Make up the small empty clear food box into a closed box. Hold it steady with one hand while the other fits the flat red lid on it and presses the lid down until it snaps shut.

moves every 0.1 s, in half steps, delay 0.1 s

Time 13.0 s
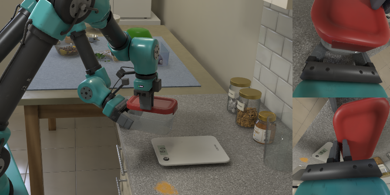C523 R506642565506600505535494594011 L498660581584543467463500407078

R494514499504502491500
R489526498506502484500
R490528499507500488500
R497524499
R505514497
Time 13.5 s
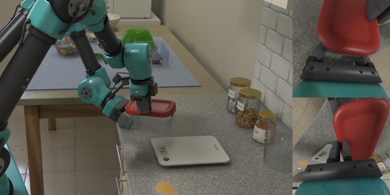C523 R504646565513599508535488593011 L498660581584543467463500407078

R510506496
R508506497502500506500
R506508498504500510500
R504508500505500511500
R506508501504500510500
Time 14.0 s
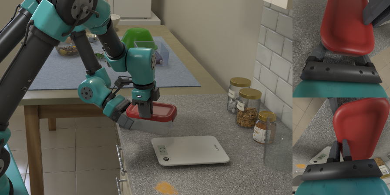C523 R506649564509599510535487593011 L498660581584542467463500407078

R506506506
R506504510498502501500
R504502510492502503500 L496500500
R503500505486502504500
R503502505484502505500
